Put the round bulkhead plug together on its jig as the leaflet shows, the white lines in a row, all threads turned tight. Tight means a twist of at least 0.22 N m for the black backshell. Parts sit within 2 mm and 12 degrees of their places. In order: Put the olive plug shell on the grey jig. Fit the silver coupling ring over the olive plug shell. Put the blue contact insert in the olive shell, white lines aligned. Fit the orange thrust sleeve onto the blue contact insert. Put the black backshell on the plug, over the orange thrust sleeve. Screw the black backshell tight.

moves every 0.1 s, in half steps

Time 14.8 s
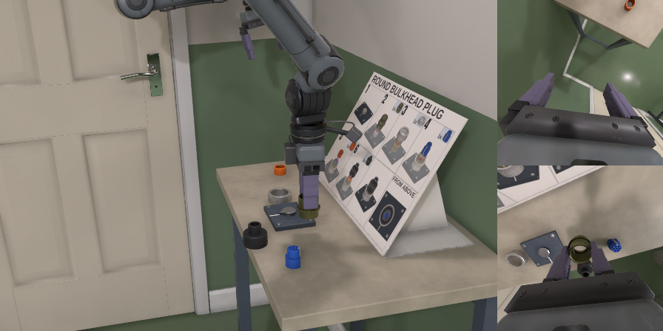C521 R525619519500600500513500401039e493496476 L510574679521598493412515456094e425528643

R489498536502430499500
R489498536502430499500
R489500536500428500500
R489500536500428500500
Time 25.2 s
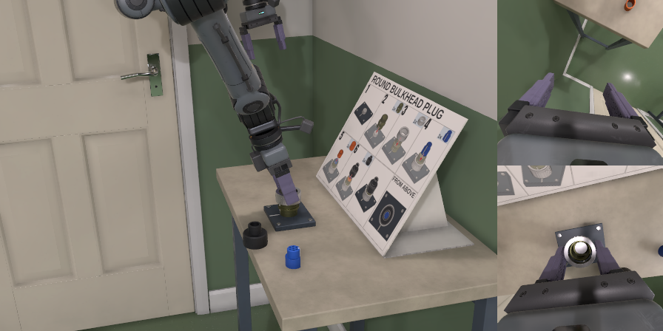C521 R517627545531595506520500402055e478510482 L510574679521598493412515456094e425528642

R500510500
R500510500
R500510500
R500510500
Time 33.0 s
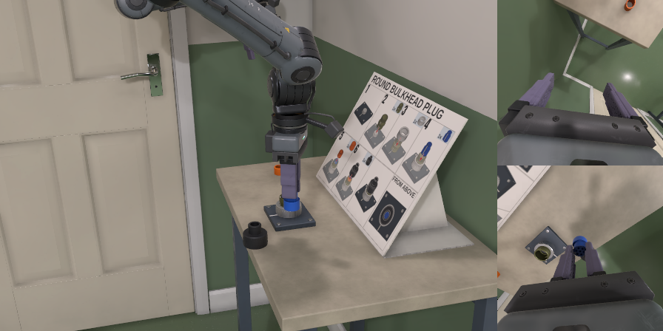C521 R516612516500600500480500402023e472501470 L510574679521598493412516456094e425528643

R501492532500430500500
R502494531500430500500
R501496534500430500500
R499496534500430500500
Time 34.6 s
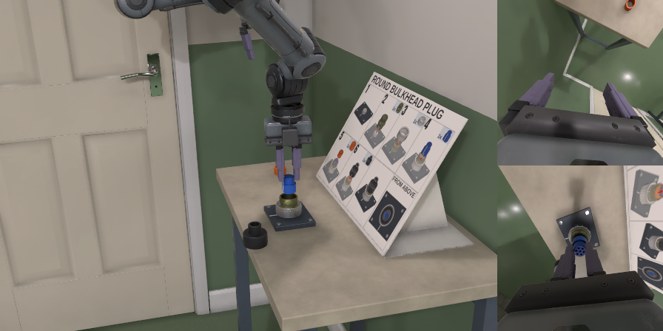C521 R517617545500600499600500506023e491506486 L510574679521598493412516456094e425528642

R501506502
R500504500
hold
hold
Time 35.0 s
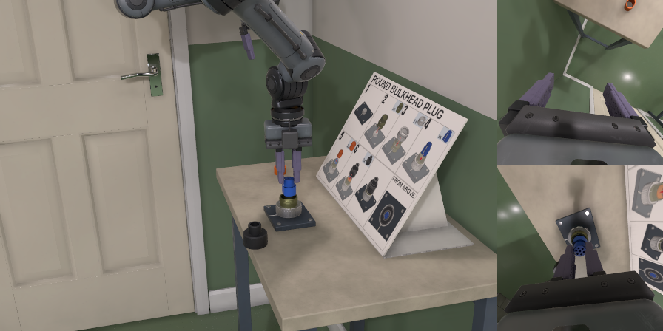C521 R517618545500600499600500506023e491507486 L510574679521598493412515456094e425528642

R500500500
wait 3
R500502500
R500504500
R499506503
R501508502
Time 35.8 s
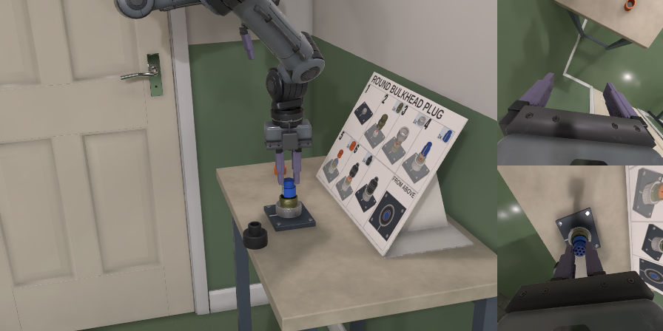C521 R517619545500600500600500506023e491507487 L510574679521598493412515456094e425528642

R500510500
R499510498
R500510500
R500510500
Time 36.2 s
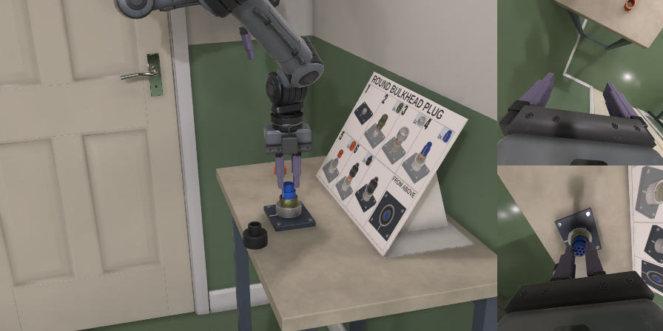C521 R517621545500600499600500506023e490508488 L510574679521598493412515456094e425528642

R500510500
R500512500
R501512502
R500510500
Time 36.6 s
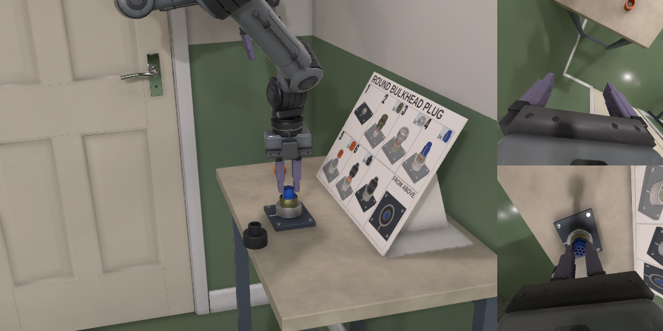C521 R517623545500600499600500506023e490509489 L510574679521598493412515456094e425528642

R500510500
R500516500
R500518500
R498518501
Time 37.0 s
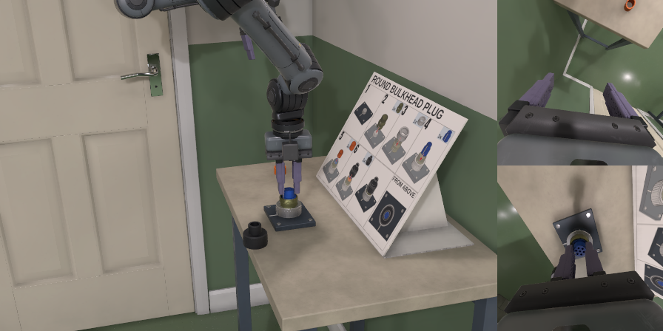C521 R517624545500600499600500506023e490509490 L510574679521598493412515456094e425528642

R497520499
R497520499
R497520499
R497522499
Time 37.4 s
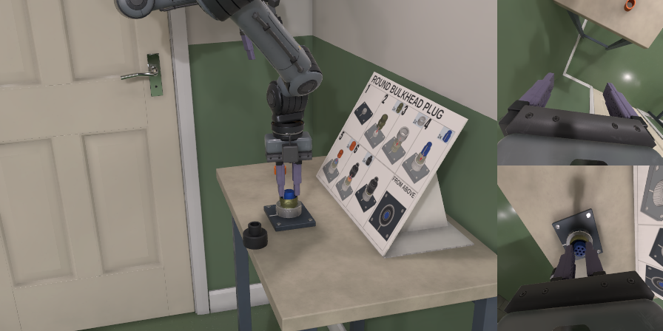C521 R517626545500600500600500506023e490510490 L510574679521598493412515456094e425528642

R497522499
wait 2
R498510501
R498506501500502500527
R498504501
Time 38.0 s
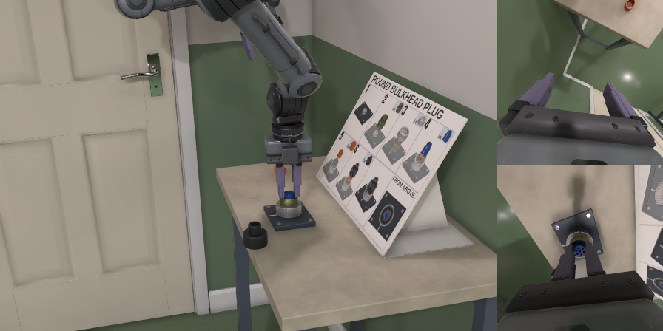C521 R517626545500600500600500505023e490510490 L510574679521598493412515456094e425528642

hold
hold
hold
hold
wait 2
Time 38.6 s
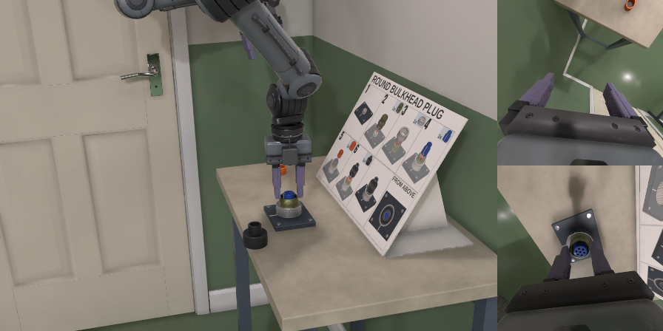C521 R517627545500600500600500505046e490510491 L510574679521598493412515456094e425528642

hold
hold
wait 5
R499502498
hold
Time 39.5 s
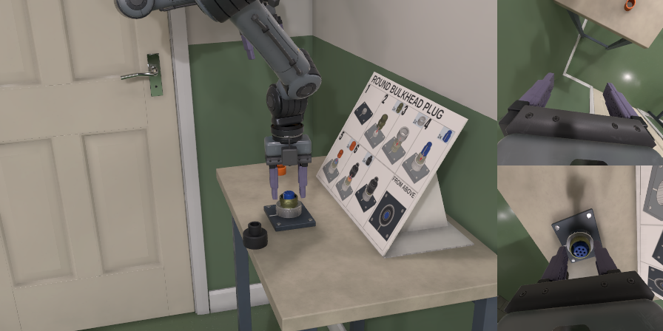C521 R516627545500600500600500505050e490510491 L510574679521598493412515456094e425528642

hold
hold
R500486500500500500504
R500470506
R501462532504506499500
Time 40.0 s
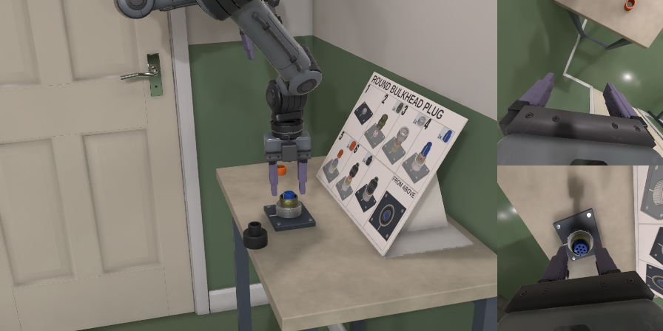C521 R516624545500600500600500505050e490509489 L510574679521598493412515456094e425528642

R498460562506514500500
R495468595511526500500
R498480620516536498500
R495492629520540497500
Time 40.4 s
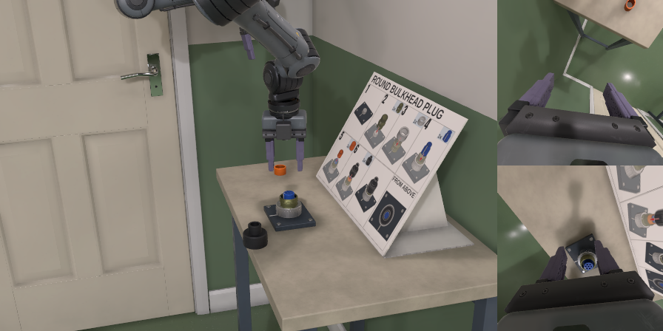C521 R516617565502600508599500486054e490513495 L510574679521598493412516456094e425528642

R496498628521544495500
R496506628521546493500e468542560
R498516628518544491500e467540569
R499528617516538490500e476534576
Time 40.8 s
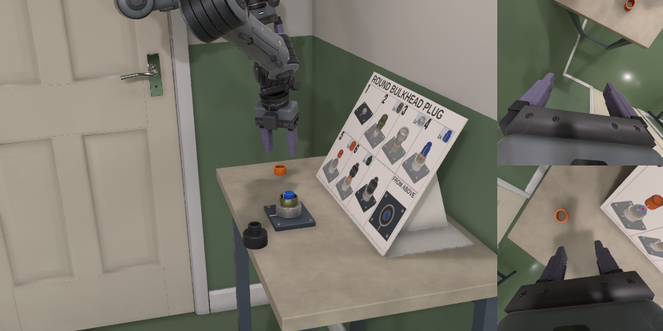C521 R515618594511597521588500453054e484522509 L510574679521598493412515456094e425528643

R500536604514530491500e484524580
R500542572508520493500e488516570
R499544540505510496500
R502536516503504497500
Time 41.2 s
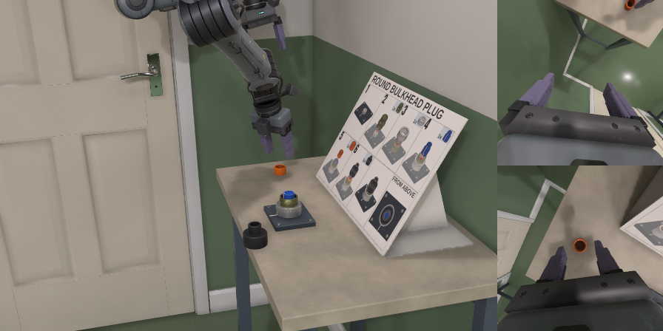C521 R515627611519595525579500439054e481526525 L510574680521598493412516456094e425528643

R501524504
R500514500
R501508497
R501504497
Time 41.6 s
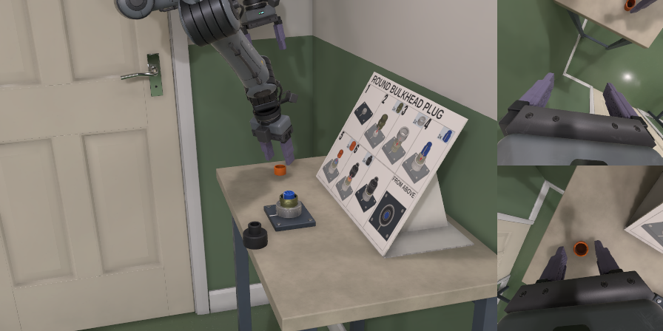C521 R515631611520594526579500439054e481526528 L510574679521598493412516456094e425528643

hold
hold
R500510500
R499520498
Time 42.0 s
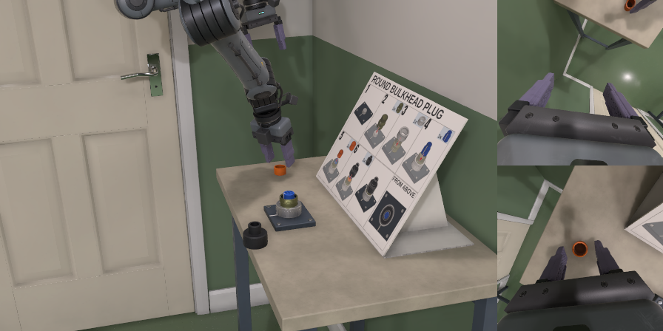C521 R515633611520594526579500439054e481526528 L510574679521598493412516456094e425528643

R497522499
R500520500500500500465
R500516500
R500510500
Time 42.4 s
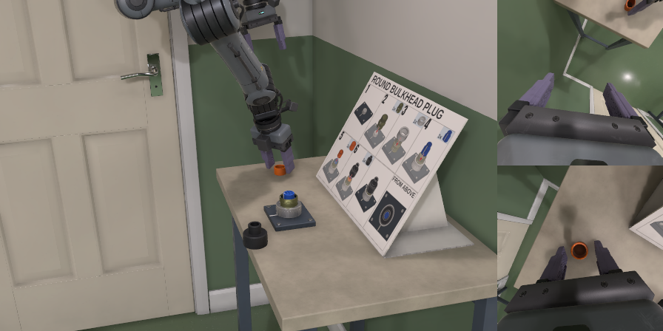C521 R515637611520594526579500439046e481526532 L510574679521598493412516456094e425528643

hold
hold
hold
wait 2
R499488498
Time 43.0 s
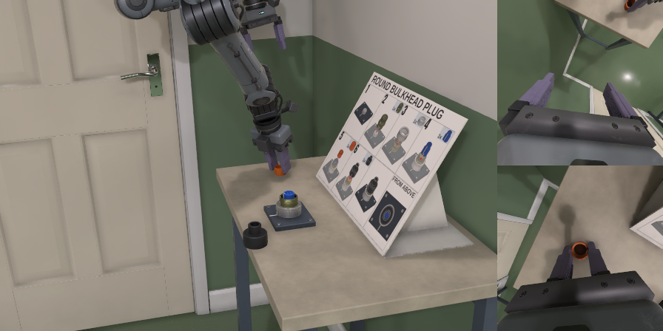C521 R515637611520594526579500439031e481526532 L510574679521598493412515456094e425528643

R499472496
R502452487500502500500
R503436473500506500500e495496436
R502430446501512502500e487492415
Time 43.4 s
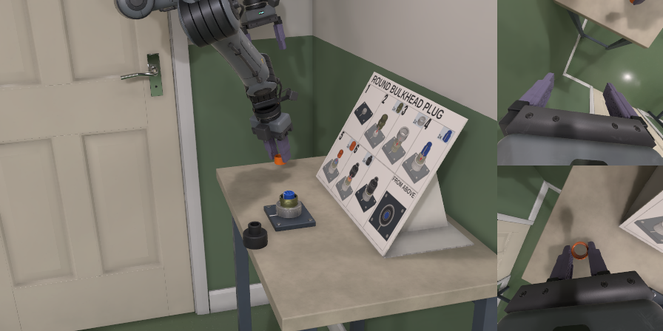C521 R515627608521594525578500437031e481526522 L510574679521598493412516456094e425528643

R501432419501516502500e484484400
R505442399500520500500e480478395
R504456391500524500500e477470398
R502470385500526500500e475464405
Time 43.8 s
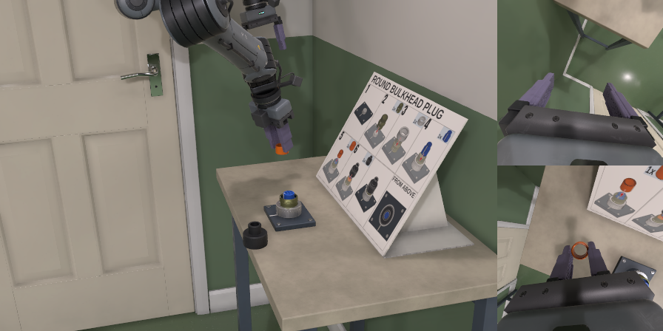C521 R516614587524595522568500426031e476521499 L510574679521598492412515456094e425528643

R504480378500526500500e477460411
R504492378500526500500e480456418
R502502380498524501500e482454430
R502514391498520501500e485460444
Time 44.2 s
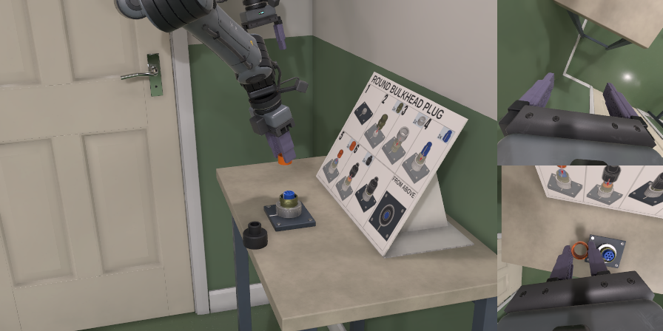C521 R516611560527595517552500415031e472511481 L510574679521598493412515456094e425528642

R503522406499516498500
R501528436499510498500
R501530466
R502526487500502500500
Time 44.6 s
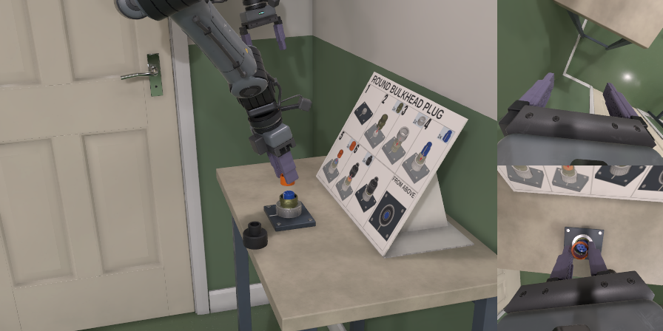C521 R516617545529595515545500411031e470507475 L510574679521598493412515456094e425528643

R501518496
R500512500
hold
R500502500
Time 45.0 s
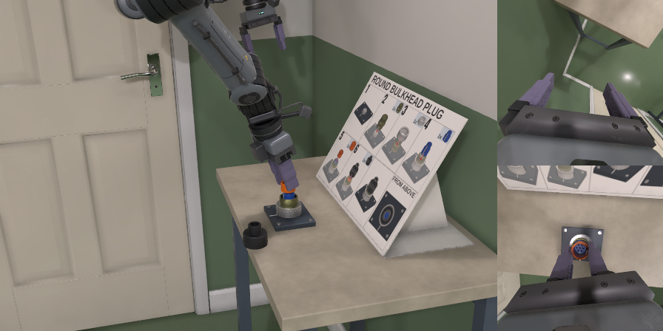C521 R517620545529595514544500410031e470508477 L510574679521598493412515456094e425528643

R500502500
hold
hold
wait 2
R501502502
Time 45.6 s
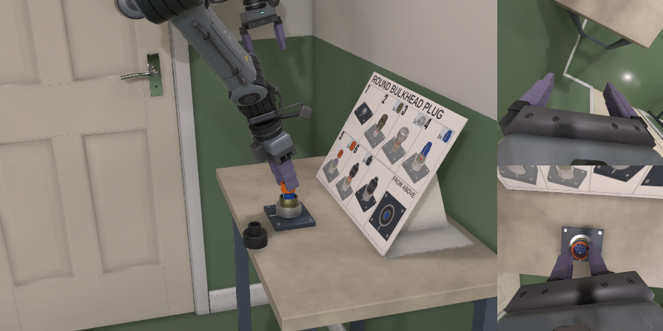C521 R517620545529595514545500410031e470508477 L510574679521598493412515456094e425528643

R501504502
R501506502
R500508500
R500510500
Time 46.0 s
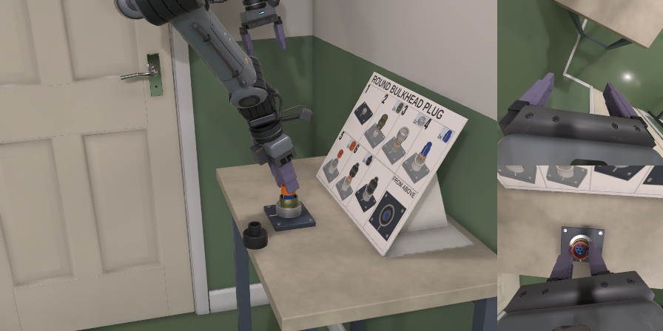C521 R517622545529595514545500410031e470509478 L510574679521598493412515456094e425528643

R500508500
R498508501
R500508500
R500508500
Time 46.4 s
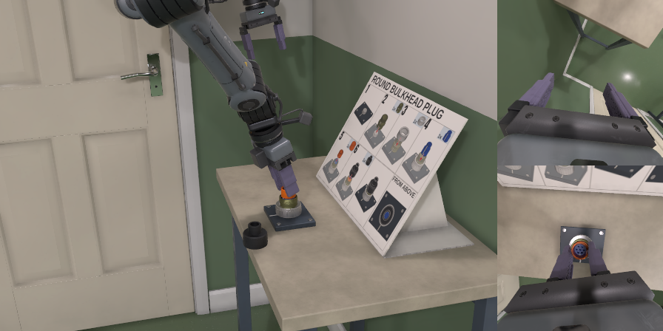C521 R517624545529595514545500410031e470510479 L510574679521598493412515456094e425528643

R500508500
R500508500
R500508500
R500506500
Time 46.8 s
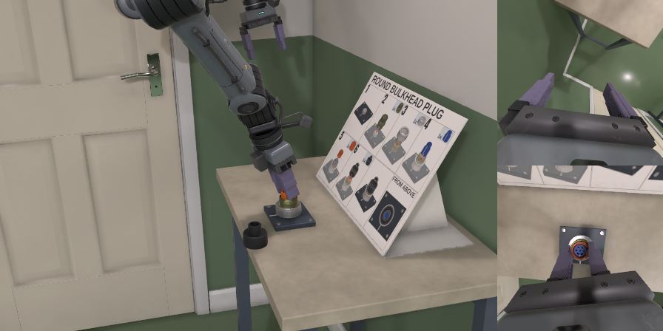C521 R517625545529595514545500410031e469511480 L510574679521598493412515456094e425528643

R500504500
hold
hold
R500500500
hold
hold
hold
R500500500500500500527
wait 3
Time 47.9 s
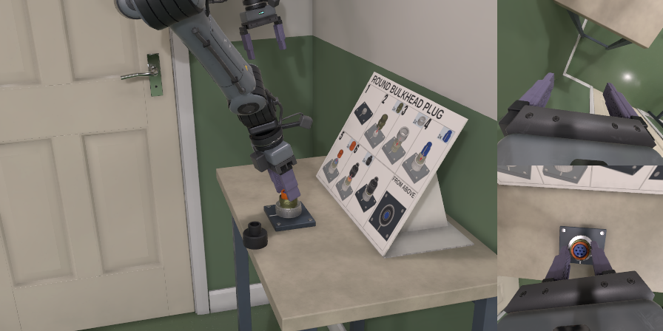C521 R517626545529595514545500410048e470511480 L510574679521598493412515456094e425528643

hold
hold
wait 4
R501498502
hold
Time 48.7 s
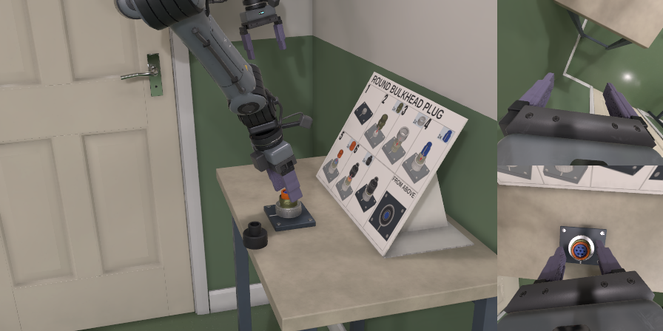C521 R517625546529595514545500410058e470511480 L510574679521598493412515456094e425528643

hold
hold
R499490498500500500514
R496478495
R485472476498502505500
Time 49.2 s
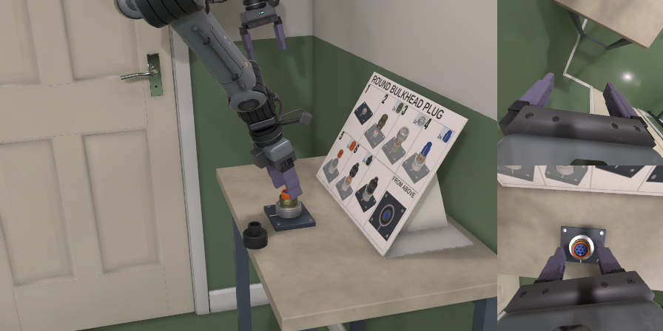C521 R516623545529595514545500410058e470509478 L510574679521598493412516456094e425528643

R470472456494502513500
R452484430489504523500
R442496414487508530500
R440506413487508530500
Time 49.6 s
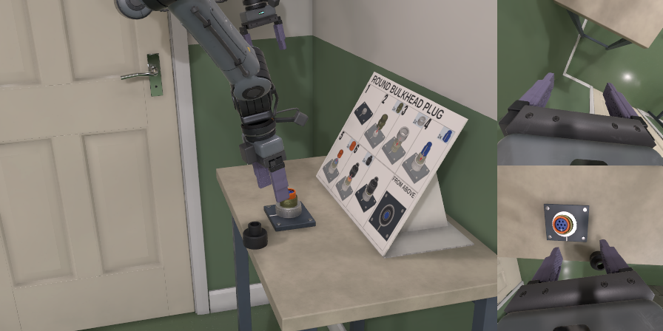C521 R507619531514599507541500409072e470502470 L510574679521598493412515456094e425528643

R446516424488506526500
R462524446491504518500
R479526469495502510500
R491522486
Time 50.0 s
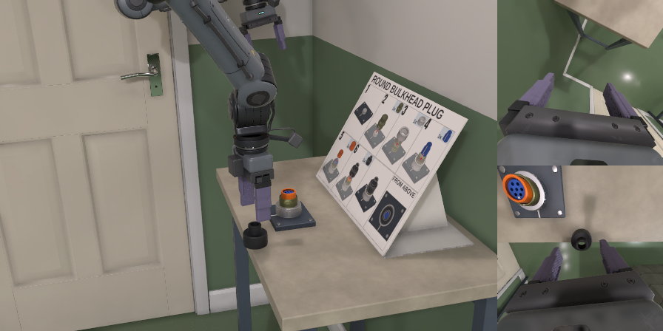C521 R498624518501600500538500408072e470501469 L510574679521598493412515456094e425528643

R497518497
R500512500
R501506502
hold
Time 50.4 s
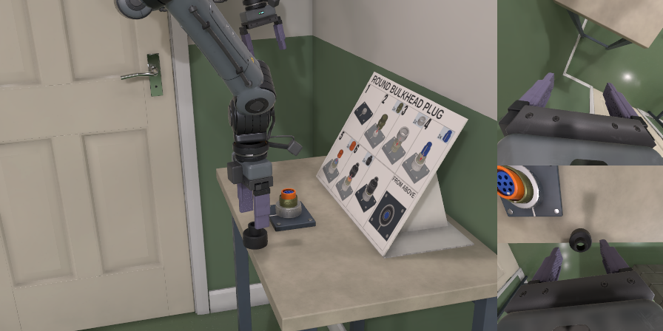C521 R498626518500600500538500408072e470502470 L510574679521598493412516456094e425528643

hold
R500512500e492510507
R500524500
R499536503
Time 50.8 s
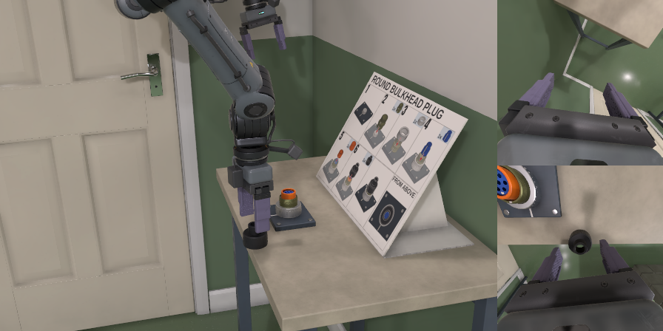C521 R497629518500600500538500408072e469504472 L510574679521598493412515456094e425528643

R503540501
R503536501
R502524499500500500465
R499516498
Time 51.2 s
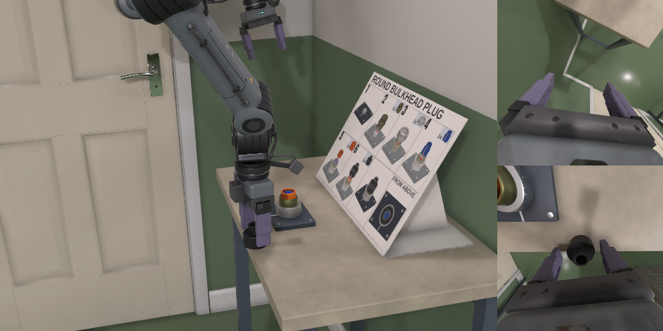C521 R498637518500600500538500408072e469509477 L510574679521598493412516456094e425528643

R500510500
hold
hold
hold
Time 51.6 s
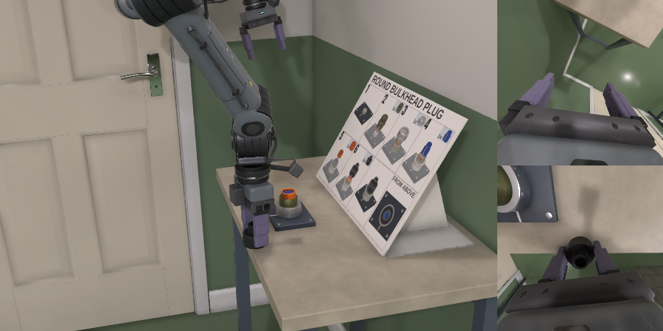C521 R498638518500600500538500408049e469509478 L510574679521598493412515456094e425528643

hold
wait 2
R500486500
R501470502501498502500
R506452504500486500500
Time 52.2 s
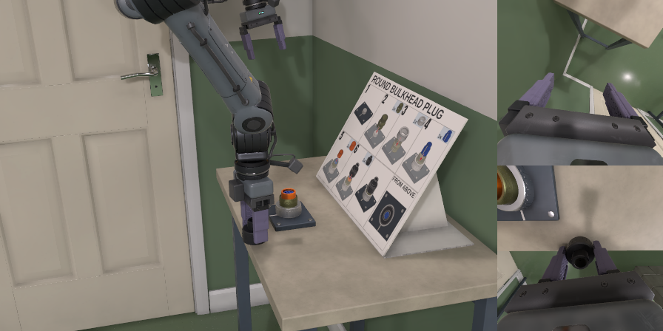C521 R498635518500600500539500408049e469507476 L510574679521598493412515456094e425528643

R512436515500472500500
R518434528501452502500
R528440539501436502500
R533454546500432500500e536492506
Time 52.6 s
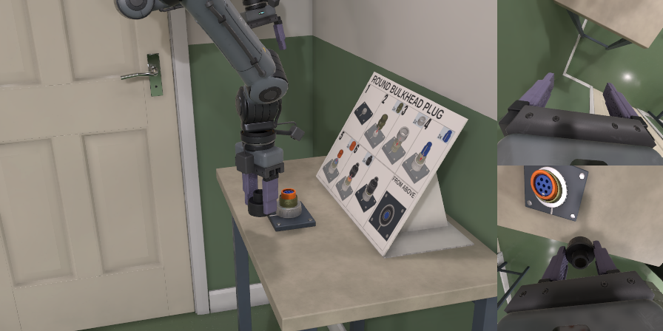C521 R502621524500600500568500427049e476501471 L510574679521598493412516456094e425528643

R532466548500430500500e533502516
R531478551500430500500e536510525
R537484551500432500500
R538492554500432500500
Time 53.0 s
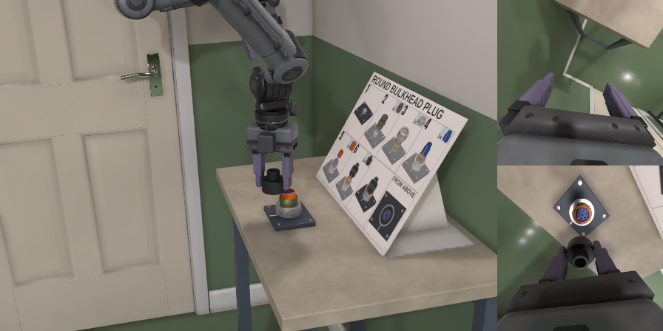C521 R510615535500600500596500472049e484502476 L510574679521598493412516456094e425528643

R540502558500436500500
R532512548500452500500
R519520531500472500500
R509520514500488500500
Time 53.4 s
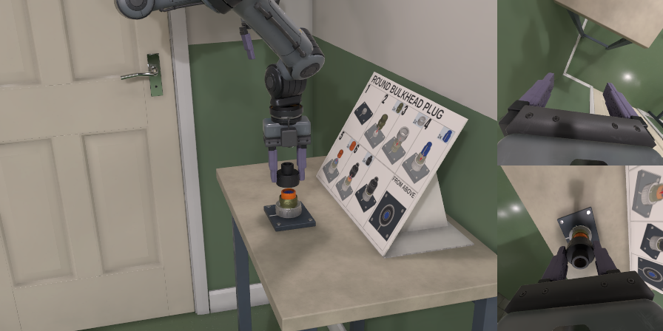C521 R517617545500600500600500509049e491507486 L510574679521598493412516456094e425528643

R503516503
R500510500500500500500
R500506500
hold
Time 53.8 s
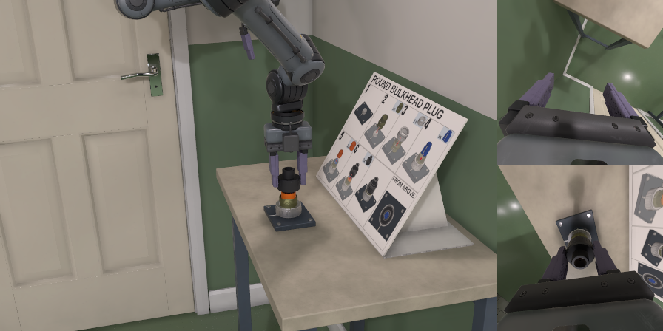C521 R517620546500600500599500511049e491508487 L510574679521598493412515456094e425528643

R500502500
hold
hold
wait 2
R497502499
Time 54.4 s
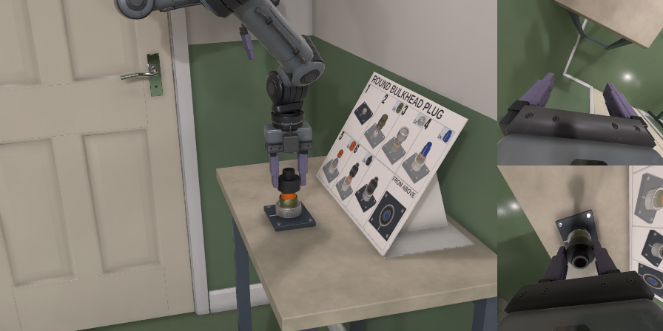C521 R517620546500600500599500510049e491508487 L510574679521598493412516456094e425528643

R497504499
R497506499
R500508500
R500508500
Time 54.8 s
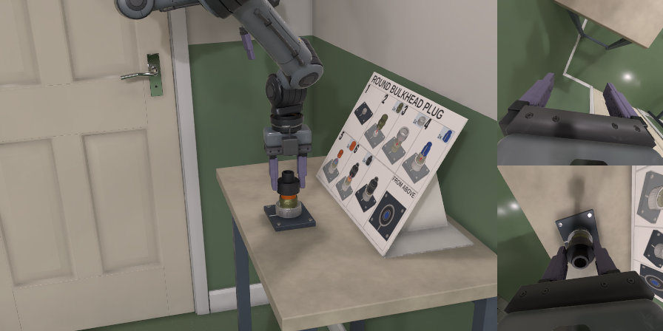C521 R516622545500600500599500510049e491508488 L510574679521598493412515456094e425528643

R501508502
R500508500
R500510500
R500510500
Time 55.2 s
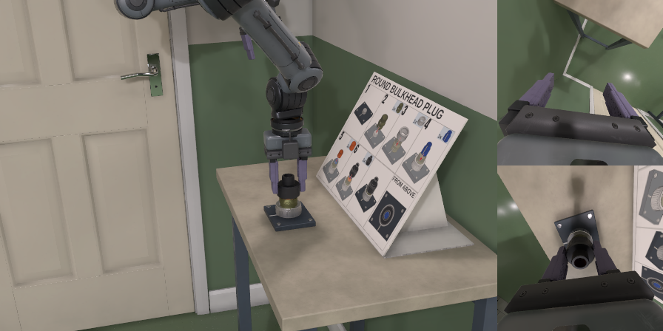C521 R517624545500600500599500510049e491509489 L510574679521598493412515456094e425528643

R500508500
R500508500
R500508500
R500506500
